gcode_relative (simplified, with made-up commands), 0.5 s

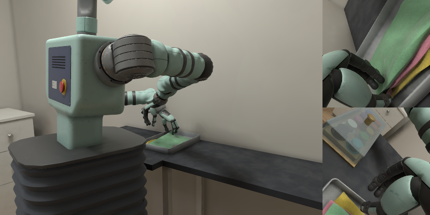R 379 192 110, 0 0 -100, -21 98 0, 18, tips 12 24 105, 18 54 105, 3 54 105. L 528 238 33, 20 5 -98, -32 95 -2, 18, tips 13 -24 104, 18 -55 105, 4 -55 105. Base. Camera -342 -931 429, 56 81 -18, 82 -57 -2

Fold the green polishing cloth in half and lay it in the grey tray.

T1 G91 G1 X0.0 Y0.0 Z0.0 A0.0 B0.0 C0.0 S18.3
T2 G91 G1 X2.0 Y-4.1 Z-0.5 A0.2 B-0.3 C0.4 S1.3
T2 M100 (thumb) 0.0 -4.1 0.0
T2 M100 (index) 0.0 8.5 -0.8
T2 M100 (middle) 0.0 5.1 0.0
